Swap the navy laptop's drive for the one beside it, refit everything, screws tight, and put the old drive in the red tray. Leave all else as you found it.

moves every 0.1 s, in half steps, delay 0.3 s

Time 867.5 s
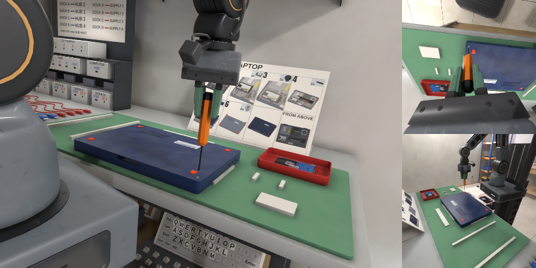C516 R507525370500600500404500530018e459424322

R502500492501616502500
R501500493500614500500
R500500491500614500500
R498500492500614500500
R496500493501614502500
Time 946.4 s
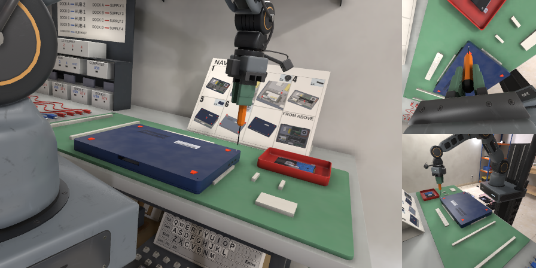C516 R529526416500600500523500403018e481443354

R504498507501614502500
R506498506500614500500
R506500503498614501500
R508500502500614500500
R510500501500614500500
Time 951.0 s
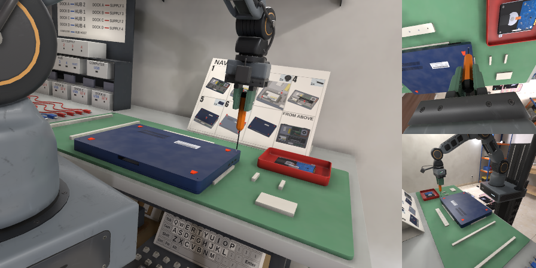C516 R531528414500600500595500468018e482443354

R509506504497376499500
R509506504498376501500
R507506505500374500500
R506506506500374500500
R502506508499376498500
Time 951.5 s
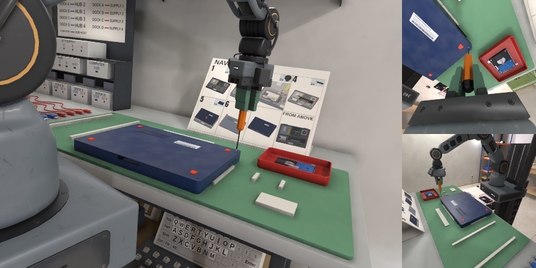C516 R533528415500600500572500570018e483445355

R500506509499376498500
R498506508499374498500
R498506508500374500500
R495506507500374500500
R494506506499374498500
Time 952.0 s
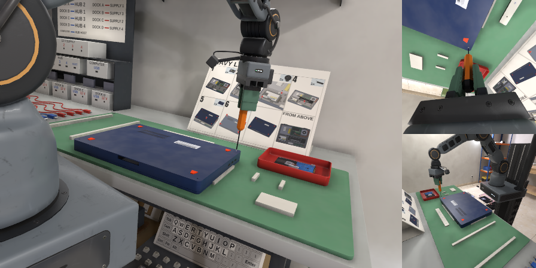C516 R533528417500600500469500595018e484446356

R491506505499376498500
R492506502500376500500
R491506500500374500500
R490506499500374500500
R492506498499374498500
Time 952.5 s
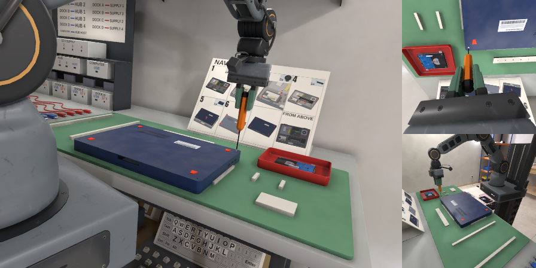C516 R532528418500600500401500513018e483446357

R493506495500376500500
R494506494500376500500
R495506491500374500500
R497506490500374500500
R500506491500374500500
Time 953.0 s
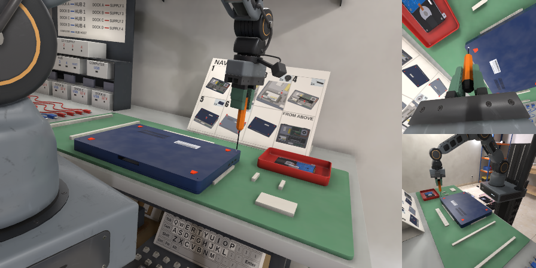C516 R530528417500600500436500423018e482445356

R501506490500376500500
R502504492499384498500
R502502495498424501500
R501498497498470501500
R502496499
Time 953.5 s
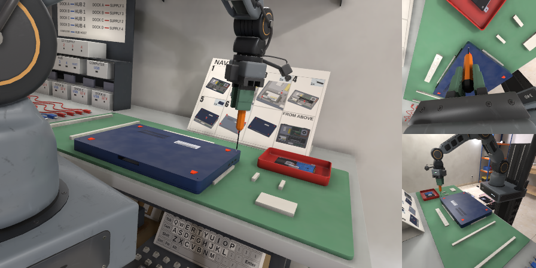C516 R529528415500600501541501409018e482443355

R500494500
R500494500
R500492500
R500488500
R500488500
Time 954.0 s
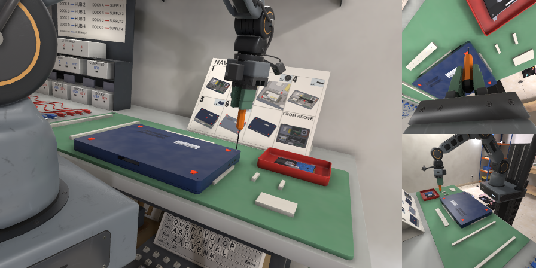C516 R529528415500600500561500421018e482443354

R500492500
hold
hold
hold
R499502503500548500500
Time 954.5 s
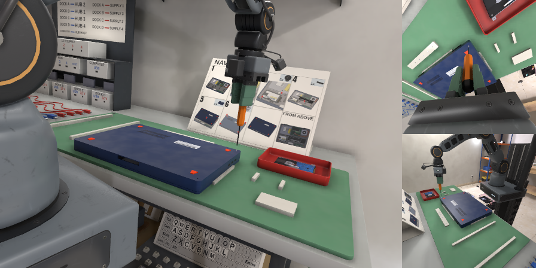C516 R530525415500600500561500420018e481442354

R498502508500598500500
R499502510500620500500
R499504510500622500500
R502504508500622500500
R504502507500622500500
R506502506500622500500
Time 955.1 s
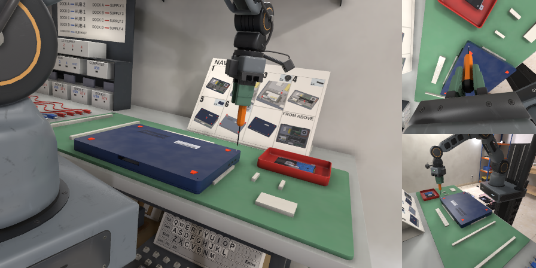C516 R529526416500600500498500400018e481443355

R506504506501622502500
R507504505501622502500
R510502501500622500500
R511502499500622500500
R511502499500624500500
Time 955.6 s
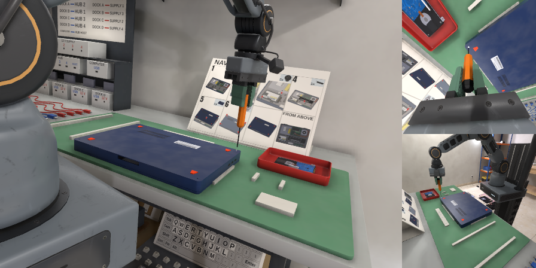C516 R530527418500600500409500458018e482445356

R508504498500624500500
R506504494500622500500
R505502493501622502500
R505500493501622502500
R502500492500622500500
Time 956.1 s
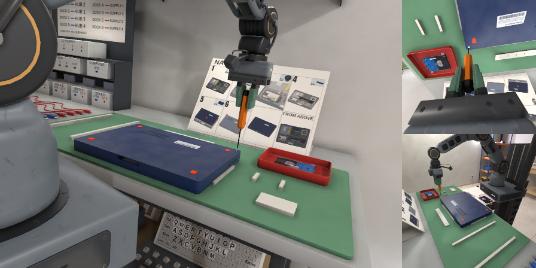C516 R533528418500600500422500563018e484446356

R500500491500614500500
R499500494500574500500
R501502497500522500500
R502504503500464500500
R501504506500424500500
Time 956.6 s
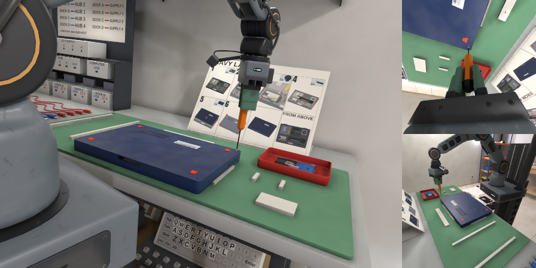C516 R533528416500600500516500599018e484445355

R499502507500404500500
R497502506500400500500
R497502506499402498500
R495502507499402498500
R494502506500400500500
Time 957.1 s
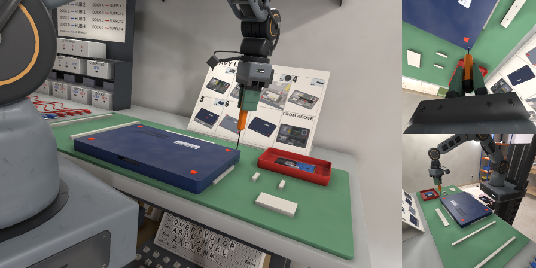C516 R534528417500600500476500597018e484446356

R495502503500400500500
R492502502500400500500
R492500502500400500500
R494500501500400500500
R493500499500400500500
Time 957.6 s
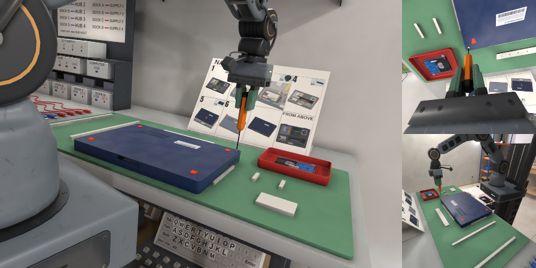C516 R532528418500600500406500533018e483446357

R494500497500400500500
R494498497500400500500
R495498496500402500500
R494498494500402500500
R496498493500402500500
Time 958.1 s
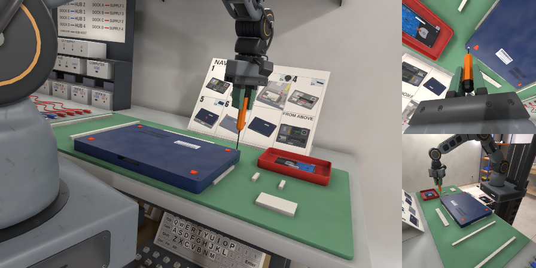C516 R530528418500600500416500446018e482445356

R498498492500402500500
R501498493500402500500
R501498493502400499500
R501496493502400499500
R503496494499408498500
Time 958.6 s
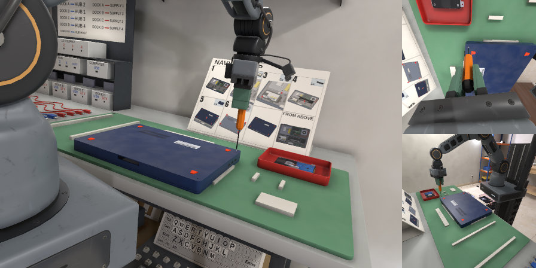C516 R529528416500600500490500401018e482444355

R503494496499442498500
R502494499500478500500
R500492500
R500494500
R500494500500500500500
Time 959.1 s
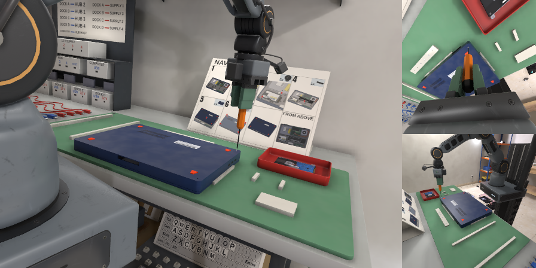C516 R530527415500600500557500418018e481443354

R500494500
R500494500
hold
hold
hold
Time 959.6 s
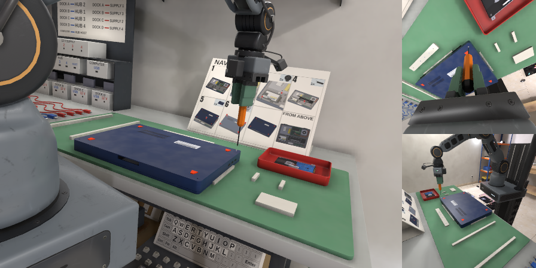C516 R530525415500600500558500418018e481443354

R497506504500542500500
R497510506500584500500
R498512508500604500500
R499510507500602500500
R500506504500586500500
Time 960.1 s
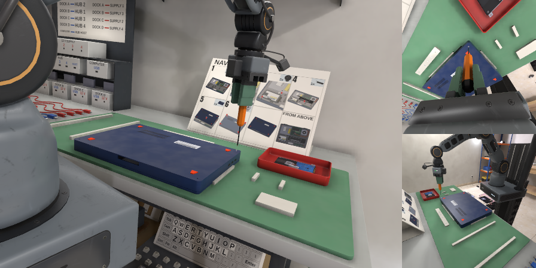C516 R529526416500600500532500405018e481443354

R500504504500564500500
R501504502501536502500
R501506502501520502500
R502504503500546500500
R503504505500584500500
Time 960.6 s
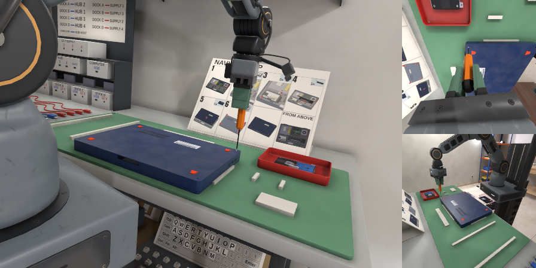C516 R529528417500600500466500406018e482444356

R506504506500604500500
R507506505500610500500
R508506502500610500500
R510506501500610500500
R509506500500610500500
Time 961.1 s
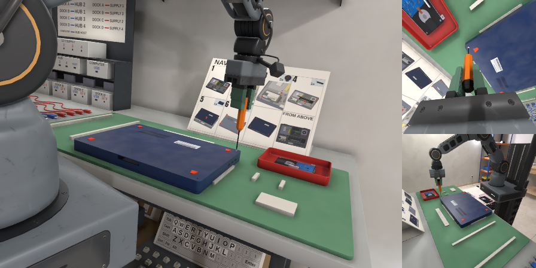C516 R530528418500600500412500452018e483446357

R508506498500610500500
R507506496500610500500
R509506495500610500500
R508506493500610500500
R505504493500604500500
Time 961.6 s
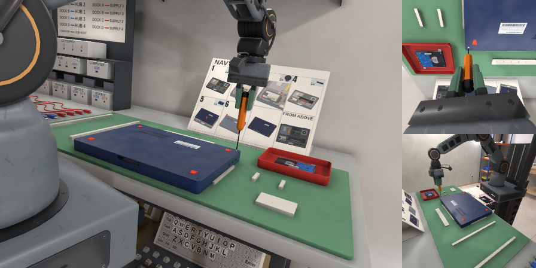C516 R532528418500600500408500539018e483446357

R502504495500566500500
R501504497500518500500
R499504503500456500500
R497504506500410500500
R494504506499386498500
